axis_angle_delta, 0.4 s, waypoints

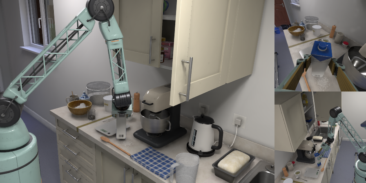R 698 -68 188, 50 59 -64, 76 -65 -1, 66. Base. Camera -318 -1223 873, 67 67 -32, 71 -70 3

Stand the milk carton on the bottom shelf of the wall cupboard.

position: -0.2 -1.4 16.8; rotation: 0.00 -0.05 -1.00 16.4; gripper: 6.1
base: 0.0 0.0 0.0
